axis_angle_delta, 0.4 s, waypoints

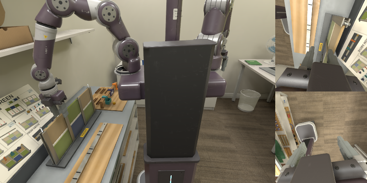R 295 -355 333, 0 0 -100, 0 -100 0, 94. L -58 517 271, 8 -4 -100, 15 99 -3, 40. Base. Camera -637 115 683, 88 4 -47, 2 -100 -5

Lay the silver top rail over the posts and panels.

right position: 0.0 0.0 0.0; rotation: 0.98 0.20 -0.05 0.1
left position: -0.5 -8.6 -1.5; rotation: -0.48 0.87 -0.11 1.3
base: 0.0 0.0 0.0
